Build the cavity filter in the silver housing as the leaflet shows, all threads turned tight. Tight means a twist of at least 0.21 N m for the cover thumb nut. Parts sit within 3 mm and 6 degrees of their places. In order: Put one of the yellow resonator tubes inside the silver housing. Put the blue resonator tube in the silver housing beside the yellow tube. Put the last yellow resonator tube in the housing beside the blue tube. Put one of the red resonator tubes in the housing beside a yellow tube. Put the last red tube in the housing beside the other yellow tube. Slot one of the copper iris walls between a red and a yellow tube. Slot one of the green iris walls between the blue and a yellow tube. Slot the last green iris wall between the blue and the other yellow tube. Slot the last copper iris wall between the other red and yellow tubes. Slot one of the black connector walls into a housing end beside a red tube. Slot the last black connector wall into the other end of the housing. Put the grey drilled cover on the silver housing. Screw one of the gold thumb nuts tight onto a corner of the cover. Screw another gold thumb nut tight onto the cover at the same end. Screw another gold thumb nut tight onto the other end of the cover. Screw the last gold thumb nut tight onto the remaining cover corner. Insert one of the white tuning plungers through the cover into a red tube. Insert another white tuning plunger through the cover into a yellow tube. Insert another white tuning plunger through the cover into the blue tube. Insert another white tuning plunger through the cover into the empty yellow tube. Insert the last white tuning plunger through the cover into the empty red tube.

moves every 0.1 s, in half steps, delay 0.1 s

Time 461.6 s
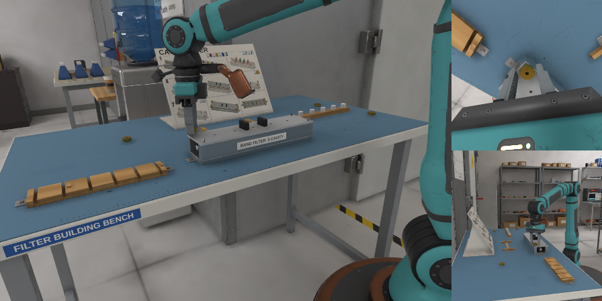C521 R476558439500600500508500600035

R502496500500472500500
R502498500500430500500
R502498500500394500500
R502500500500380500500
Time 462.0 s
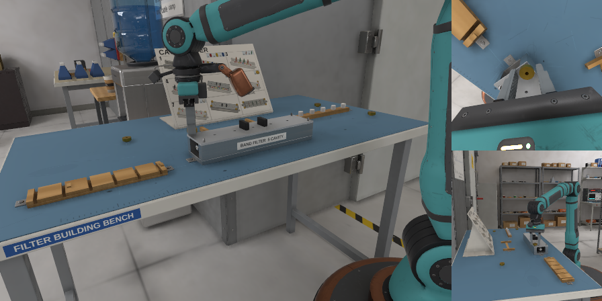C521 R476558439500600500483500598035

R502498498500376502500
R502498498500376502500
R502496498500376502500
R502496500502376500500
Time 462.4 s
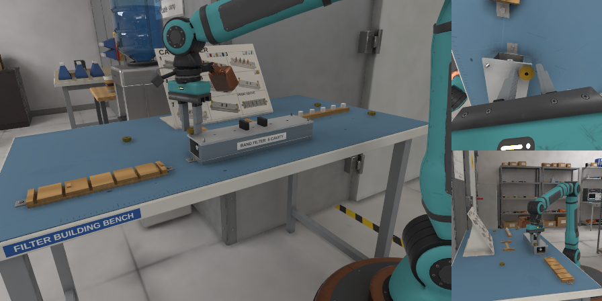C521 R476558439500600499418500558035

R502498500502376500500
R504498497500376500500
R504498497500376502500
R502496498500376502500
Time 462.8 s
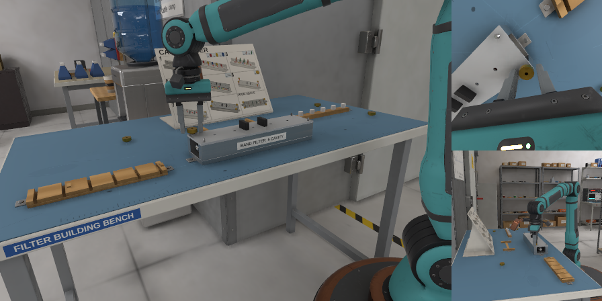C521 R476558439501600500401501483035

R502496500500376502500
R502496500500376500500
R502498500500376500500
R502498498500376500500
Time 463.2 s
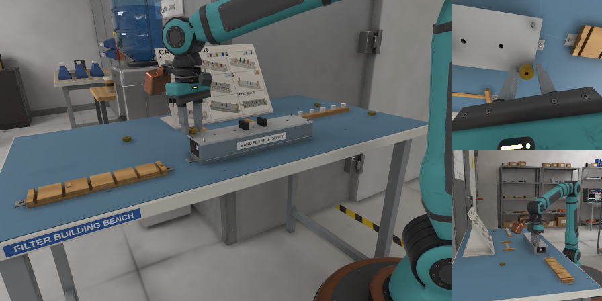C521 R476558439500600500442500419035

R502498498498376500500
R502496498498376500500
R502496500498376500500
R502498500500376502500
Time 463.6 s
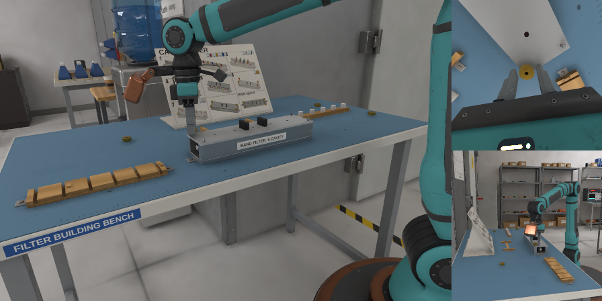C521 R476558439501600500517500401035

R504498499500376502500
R504498497500376500500
R502496498500376500500
R502498498500376498500
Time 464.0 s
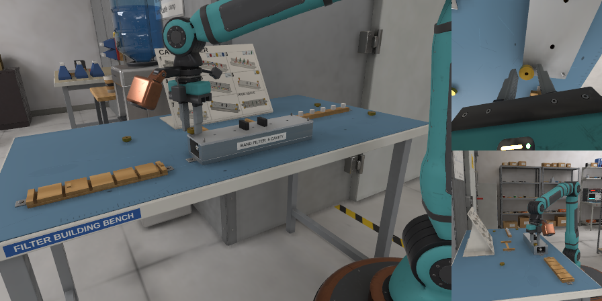C521 R476558439500600500582500442035

R502498500500376500500
R502498500500376500500
R502496500500402500500
R502496498500446498500
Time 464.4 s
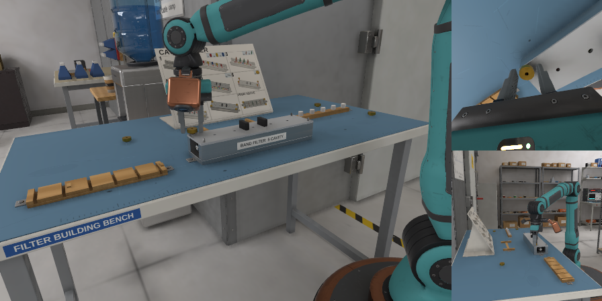C521 R476558439500600500599500516035

R502496498500482498500
R502498498500498500464
R502498498500500500500
hold
hold
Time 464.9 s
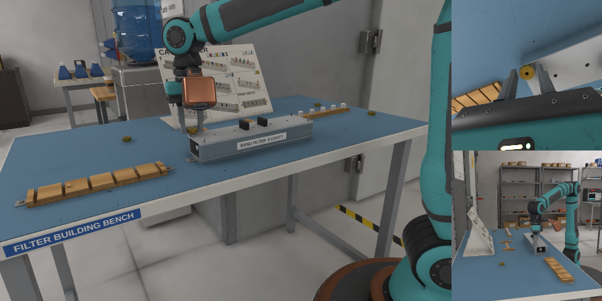C521 R476558439500600500595500531035

hold
hold
hold
R502496500500528500500
R502498500500570500500
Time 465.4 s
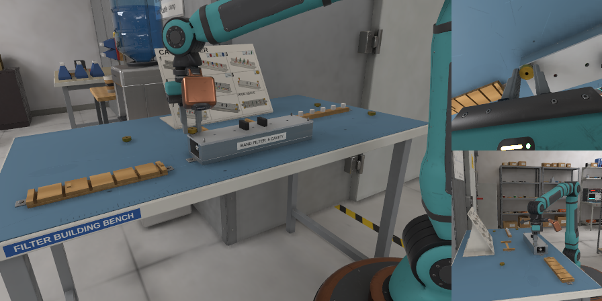C521 R476558439500600500595500531025

R502498500500606500500
R502498500500620500500
R502498500500624500500
R502498500500624500500
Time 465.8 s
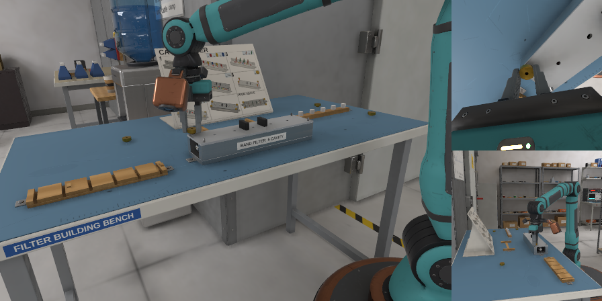C521 R476558439500600500597500477025

R502498500500624500500
R502496500500624500500
R502496498500624500500
R502498498502624500500
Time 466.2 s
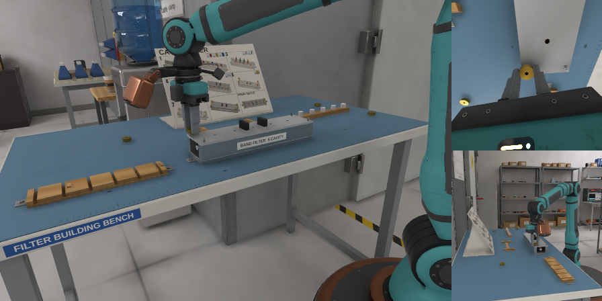C521 R476558439500600499552499415025

R502498498502624500500
R502498500500624500500
R502498500500624500500
R502496500502624500500
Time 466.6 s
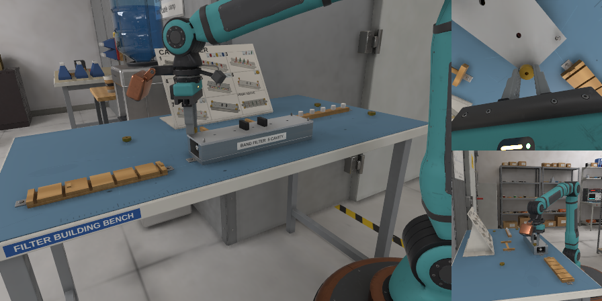C521 R476558439500600499477499403025

R502496498502624500500
R502498498500624500500
R502498498500624500500
R502498498500624500500
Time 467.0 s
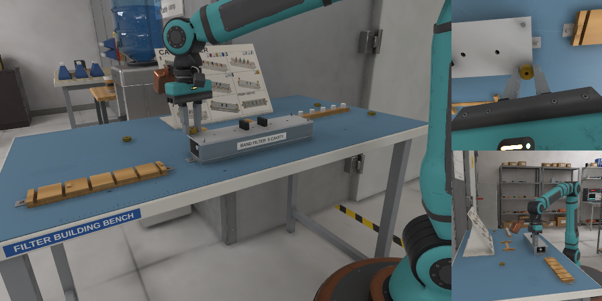C521 R476558439500600500415499447025

R502498498500624500500
R502498498500624498500
R502498498500624498500
R502498498500624500500
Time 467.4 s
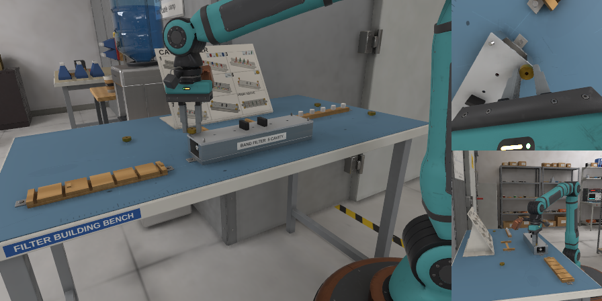C521 R476558439499600500403500523025

R502498498500624500500
R502496498500624500500
R502496498500624500500
R502496498500624500500
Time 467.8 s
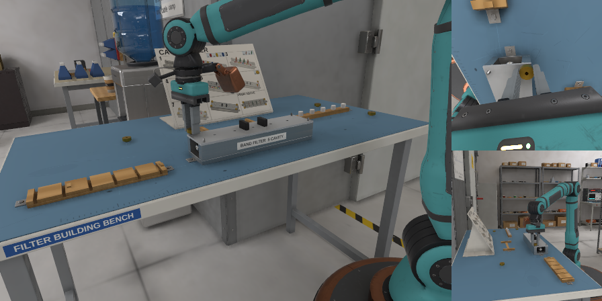C521 R476558439500600500447500585025

R502496498500598500500
R502496498500556500500
hold
hold
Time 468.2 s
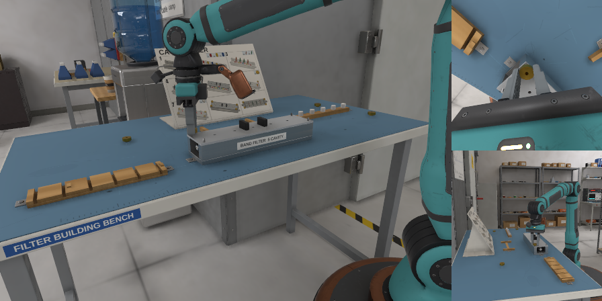C521 R476558439500600500507500600025

hold
R502496498500500500511
hold
hold
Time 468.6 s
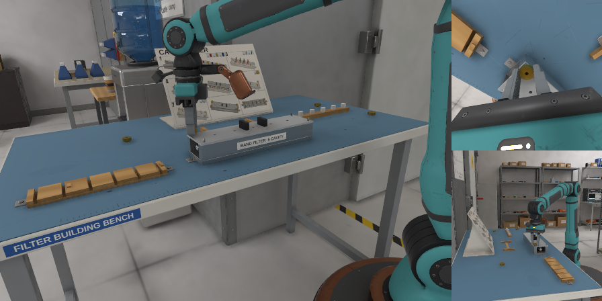C521 R476558439500600500508500600035

R502498500
R502498500500490500500
R502498500500452500500
R502498500500410500500
R502498498500384500500
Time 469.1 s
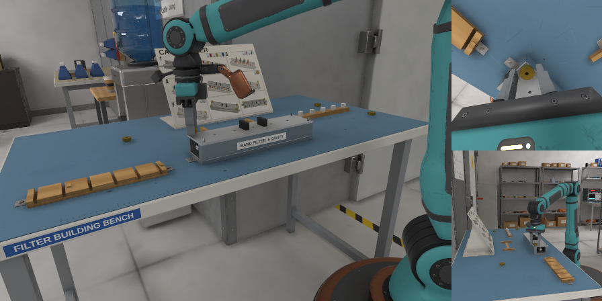C521 R476558439500600500499500600036

R502498498500376500500
R502496498500376500500
R502496500500376500500
R502496500500376502500
